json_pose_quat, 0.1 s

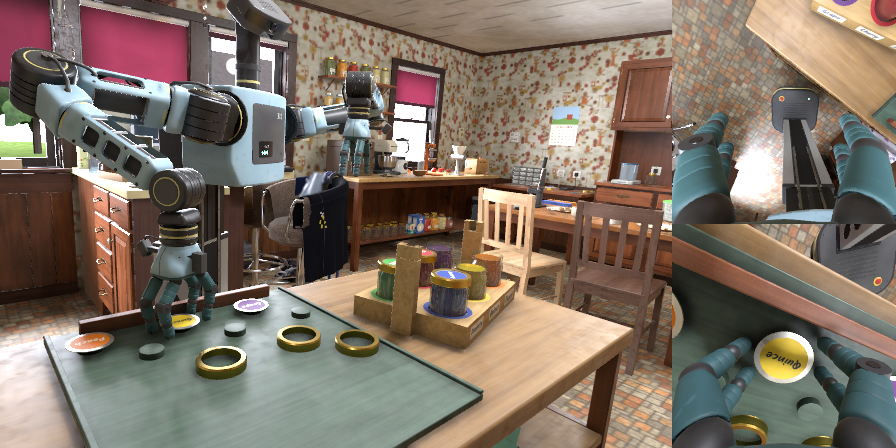R 161 -454 27, 0 0 -100, 18 98 0, 68, tips 19 -42 131, 19 42 131, -19 42 131, -19 -42 131. L 320 102 259, 0 0 -100, 0 -100 0, 112, tips 19 66 131, 19 -66 131, -19 -66 131, -19 66 131. Base. Camera 587 -1066 340, -25 95 -19, 96 27 5
{"right": {"position": [0.161, -0.454, 0.027], "rotation": [0.001, -0.090, -0.996, -0.002], "gripper": 0.068, "thumb": [0.019, -0.042, 0.131], "index": [0.019, 0.042, 0.131], "middle": [-0.019, 0.042, 0.131], "ring": [-0.019, -0.042, 0.131]}, "left": {"position": [0.320, 0.102, 0.259], "rotation": [0.001, -1.000, 0.000, 0.001], "gripper": 0.112, "thumb": [0.019, 0.066, 0.131], "index": [0.019, -0.066, 0.131], "middle": [-0.019, -0.066, 0.131], "ring": [-0.019, 0.066, 0.131]}, "base": [0.000, 0.000, 0.000]}

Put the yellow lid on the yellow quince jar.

{"right": {"position": [0.160, -0.454, 0.027], "rotation": [0.001, -0.079, -0.997, 0.000], "gripper": 0.061, "thumb": [0.019, -0.038, 0.131], "index": [0.019, 0.039, 0.131], "middle": [-0.019, 0.038, 0.131], "ring": [-0.019, -0.038, 0.131]}, "left": {"position": [0.319, 0.102, 0.259]}}
